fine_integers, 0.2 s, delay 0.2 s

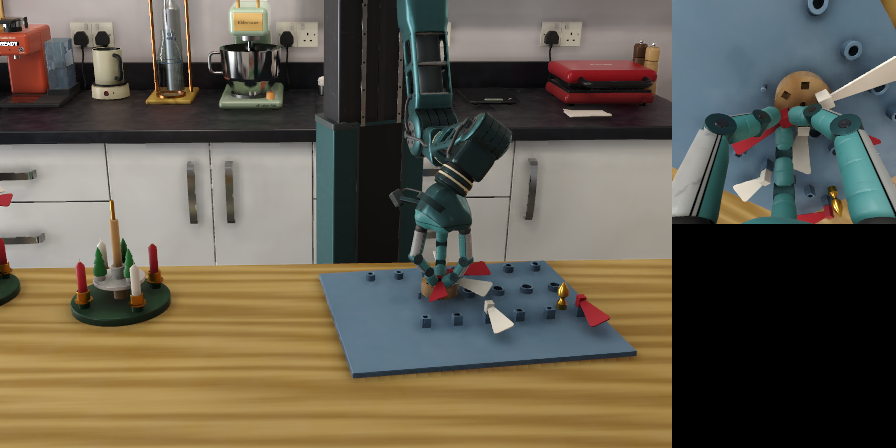R 450 -147 50, 0 0 -100, 2 100 0, 9, tips 0 -13 152, 12 7 151, -11 6 152. Base. Camera 1501 -802 600, -86 38 -35, 40 92 1
45028,-14651,5009,-263,-31397,19,949,0,-1301,15155,1188,686,15132,-1075,621,15162,0,0,0

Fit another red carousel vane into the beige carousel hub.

45285,-14004,5132,3876,-31155,22,0,0,-298,14656,-10,-213,14436,23,-78,14565,-1,0,0
